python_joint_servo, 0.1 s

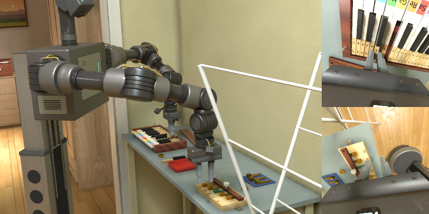R joints 89 17 -111 67 -70 7 19, 616 -204 107, 0 0 -100, -84 -54 0, 30. L joints 91 75 -125 116 -59 -14 -18, 342 487 63, 0 0 -100, -58 82 0, 11. Torso joints 759. Base. Camera 817 -1540 677, -25 94 -22, 97 24 -5
right.servo_j([1.553, 0.298, -1.933, 1.166, -1.223, 0.127, 0.323])
right.gripper.move(0.030)
left.servo_j([1.595, 1.314, -2.173, 2.024, -1.037, -0.238, -0.314])
left.gripper.move(0.011)
torso.move(0.759)
base.move(0.000, 0.000, 0.000)

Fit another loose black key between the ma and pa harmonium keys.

left.servo_j([1.582, 1.308, -2.176, 2.019, -1.022, -0.244, -0.316])
left.gripper.move(0.000)
